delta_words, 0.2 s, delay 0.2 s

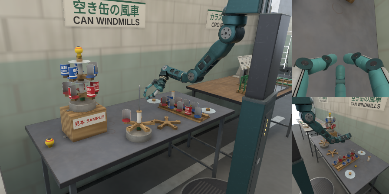R 19 490 1464, -71 70 -14, -33 -15 93, 14, tips 0 -16 152, 14 8 153, -13 8 153. Base. Camera 643, 1 32 95, 100 -2 0

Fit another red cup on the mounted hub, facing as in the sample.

R right 70 down 11 away 64 tipnear 16 cw 26 tipright 15 open 1t500500500i500500500m500499500
